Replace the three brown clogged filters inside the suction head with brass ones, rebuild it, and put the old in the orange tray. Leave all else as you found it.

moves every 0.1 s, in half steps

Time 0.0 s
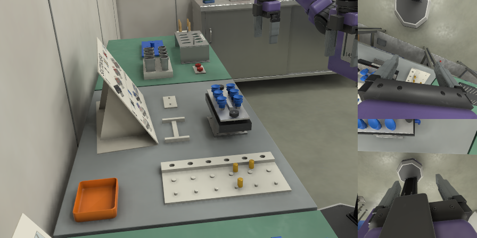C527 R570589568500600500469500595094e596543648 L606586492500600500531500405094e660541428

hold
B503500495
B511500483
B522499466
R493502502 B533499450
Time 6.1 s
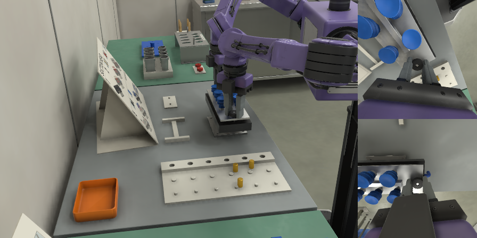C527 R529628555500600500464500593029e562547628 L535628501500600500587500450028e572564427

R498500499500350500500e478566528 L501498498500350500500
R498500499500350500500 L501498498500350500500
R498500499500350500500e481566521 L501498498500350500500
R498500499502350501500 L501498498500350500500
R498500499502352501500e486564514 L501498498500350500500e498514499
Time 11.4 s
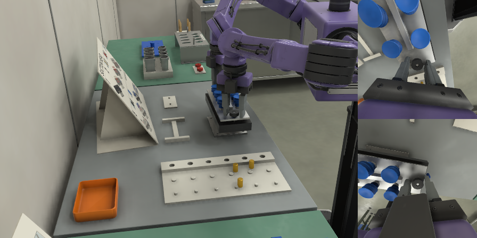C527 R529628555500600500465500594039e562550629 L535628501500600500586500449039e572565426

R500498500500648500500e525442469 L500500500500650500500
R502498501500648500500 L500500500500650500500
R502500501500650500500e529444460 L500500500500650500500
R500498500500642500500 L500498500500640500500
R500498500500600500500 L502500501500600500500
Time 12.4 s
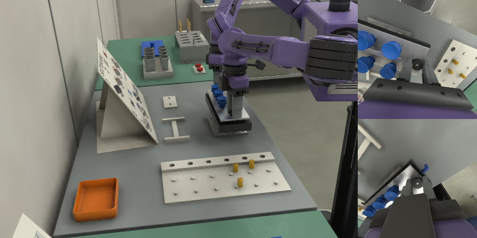C527 R529628555500600500530500595029e566539623 L535628501500600500536500407028e573563427

R498500499498348499500e470564545 L500500500500350500500
R498500499500350500500 L500500500500350500500e497514498
R498500499500350500500 L500500500500350500500
R498500499500350500500e478564528 L501500498500350500500
R498500499500350500500 L501500498500350500500
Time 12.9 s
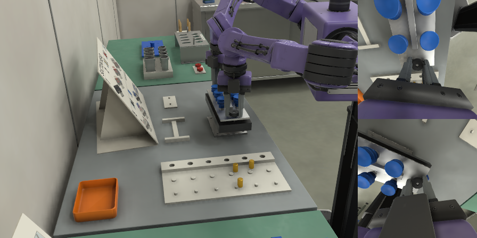C527 R529628555500600500427500569029e561552630 L535628501500600500600500492028e572565426

R498500499500350500500e481566524 L501500498500350500500
R498500499500350500500 L501500498500350500500
R498500499500350500500e484564513 L501500498500350500500
R498500499500348500500 L501500498498350499500
R498500499500348500500e488564508 L503500500498350499500
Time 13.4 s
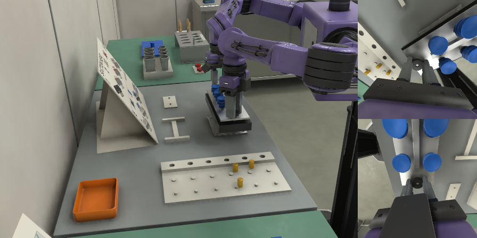C527 R529628555500600500407500464029e557565634 L534628501500600500550500587028e572567426

R498500499500350500500 L503500500498350499500
R498500499500350500500e492564507 L503500500498350499500
R498500499500350500500 L503500500498350499500e497516498
R498500499500350500500 L503500500498350499500
R498500499500350500500e495560496 L503500500498350499500e497510500
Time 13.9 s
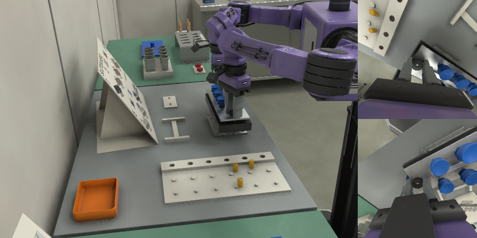C527 R529627555500600500492500400029e556578635 L534628501500600500443500582028e572570426

R498500499500350500500 L504500501498350499500
R498500499500350500500e497564488 L503500502498350499500
R498500499500350500500 L503500502498350499500
R498500499499350502500e501564486 L502500501498350499500
R498500499499356502500 L502500501500360500500
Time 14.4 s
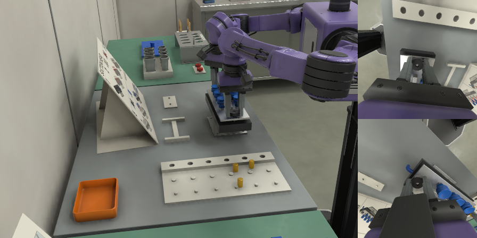C527 R529627555500600500586500449029e555590633 L535628501500600500401500484028e572571426

R498500499499398502500 L502500501500400500500
hold
hold
hold
hold
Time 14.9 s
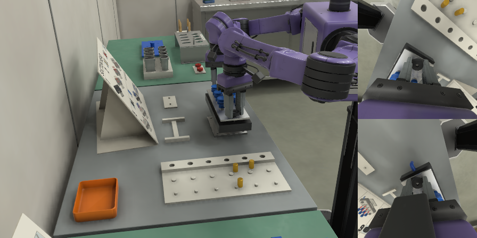C527 R529627555500600500598500481029e556594632 L535628501500600500412500453028e571571426

R498500499499548502510e501492506 L500500503500550500510
R498500499499598502500 L500500503501600498500e499498502
R498500499499640502500 L499500502501640498500
R500500500500648500500e499440514 L500500500501648498500
R500498500500650500500e500440513 L501498498502650501500
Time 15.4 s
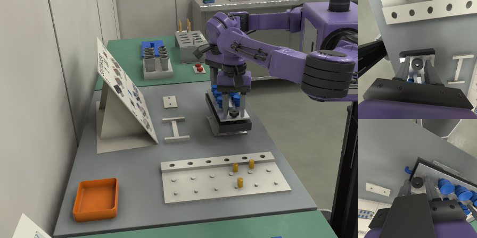C527 R529628555500600500555500417039e555587634 L535628501501600500405501530038e571571426

R500500500498650499500 L500498500502650501500
R500498500497650500500e504444508 L500500500500650500500
R500500500500650500500 L500500500500650500500
R502498501500648500500e506446505 L500500500500650500500
R500500500500648500500 L500498500502650501500
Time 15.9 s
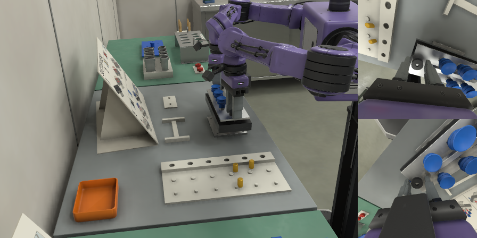C527 R529628555500600500449500414039e556574635 L535628501500600500486500599038e572568426

R500498500500648500500e508446499 L501500498500650500500
R500498500500650500500e509442495 L502500501500650500500
R499498502498650499500 L502500501500650500500
R502500501498650499500e512444492 L499498502501650498500e500498500
R500500500500650500500 L500500500501650498500
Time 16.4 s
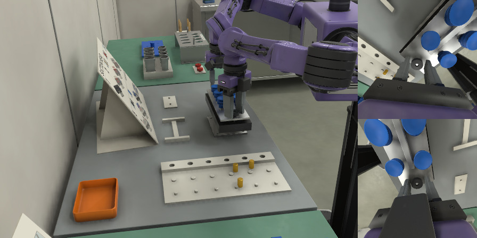C527 R529628555500600500400500509039e558562634 L535628501500600500583500555038e572566426

R503500500500648500500e514446486 L500500500501650498500
R500498500500648500500 L501500498502648501500
R500498500498648499500e518446481 L500498500502648501500
R500498500500650500500e520442475 L500500500500650500500
R500500500500650500500 L500500500500650500500
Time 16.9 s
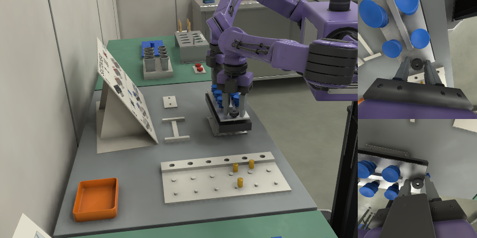C527 R529627555500600500465500594039e562549629 L535628501500600500586500449038e572565426

R500500500500650500500e525442469 L500500500500650500500
R500500500500648500500 L500500500501650498500
R502498501500648500500e530446462 L500500500500650500500
R500498503500640500500 L500500500500642500500
R499498502499600502500 L500498500500600500500
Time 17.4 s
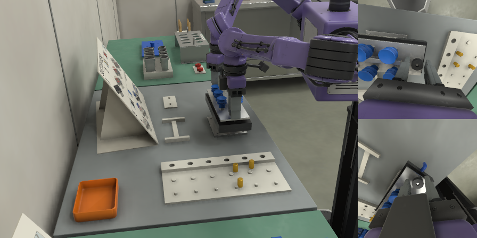C527 R529627555500600500567500574039e568537621 L535628501500600500493500400038e573563427

R500500500499544502481 L500498500500544500481
R500500500500464500500e489516517 L500498500500464500500
R498500499500404500500 L500500500500404500500
R498500499500364500500e467556548 L500500500498364499500
R498500499500352500500 L500500500498352499500
